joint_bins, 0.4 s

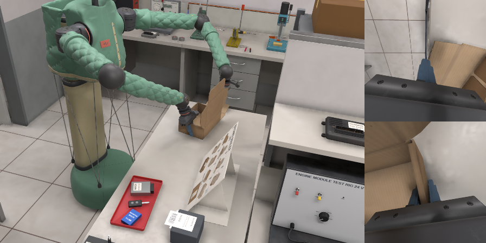R joints 93 27 -123 103 58 -54 90, 785 -43 20, 39 4 -92, 5 -100 -2, 18. L joints 82 55 -103 98 83 -70 47, 775 361 39, 0 -1 -100, 5 -100 1, 0. Torso joints 782. Base. Camera 1569 -1509 1180, -42 72 -55, 85 53 4

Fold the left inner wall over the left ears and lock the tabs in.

128 128 128 127 128 128 128 41 118 134 145 127 168 155 104 1 128 128 128 128
